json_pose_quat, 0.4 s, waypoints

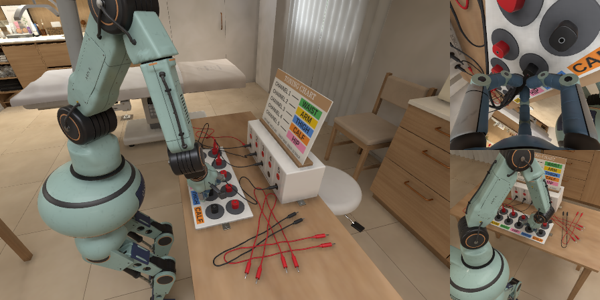R 306 -123 53, 25 45 -86, -97 6 -25, 9, tips 0 -13 132, 10 6 129, -12 6 133. Base. Camera 232 -704 612, 18 80 -57, 97 -24 -2
{"arm": {"position": [0.306, -0.123, 0.053], "rotation": [0.257, -0.683, 0.680, 0.072], "gripper": 0.009, "thumb": [0.000, -0.013, 0.132], "index": [0.010, 0.006, 0.129], "middle": [-0.012, 0.006, 0.133]}, "base": [0.000, 0.000, 0.000]}

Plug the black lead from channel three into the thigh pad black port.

{"arm": {"position": [0.306, -0.123, 0.049], "rotation": [0.256, -0.684, 0.680, 0.072], "gripper": 0.000, "thumb": [0.000, -0.007, 0.128], "index": [0.008, 0.005, 0.128], "middle": [-0.005, 0.001, 0.128]}}
